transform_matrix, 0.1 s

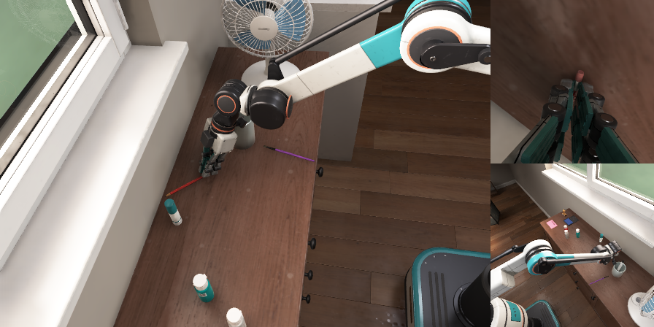R 928 -49 27, 33 21 -92, -68 73 -7, 7. Camera 608 588 931, 19 -58 -79, -98 -19 -9
matrix: -0.657 -0.677 0.332 0.928 -0.646 0.733 0.214 -0.049 -0.388 -0.074 -0.919 0.027; gripper: 0.007

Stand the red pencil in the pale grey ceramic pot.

matrix: -0.655 -0.677 0.337 0.928 -0.648 0.732 0.211 -0.049 -0.390 -0.080 -0.918 0.025; gripper: 0.000
